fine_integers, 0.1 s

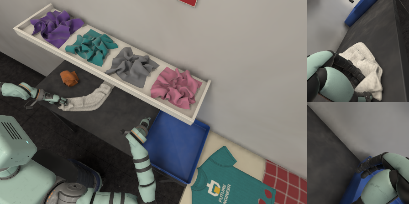R 556 -338 907, 9 0 -100, 100 -1 9, 68, tips 12 -1 105, 18 79 105, 3 79 105. L 470 172 817, 14 -21 -97, -52 82 -25, 20, tips 12 -22 105, 18 -54 105, 4 -56 105. Base. Camera 281 -426 1776, 45 11 -89, 45 -89 12
55614,-33845,90687,21834,21729,1017,6776,1224,-103,10461,1779,7932,10544,306,7935,10528,46990,17165,81704,-8512,29238,-3692,2011,1224,-2193,10460,1754,-5357,10530,391,-5571,10484,0,0,0

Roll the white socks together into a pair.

55639,-33842,90692,21833,21730,1015,6775,1230,-95,10464,1775,7952,10541,310,7956,10528,47196,17006,81475,-8469,29084,-4215,1282,1224,-2693,10460,1754,-5110,10527,391,-5171,10484,6,-1,0
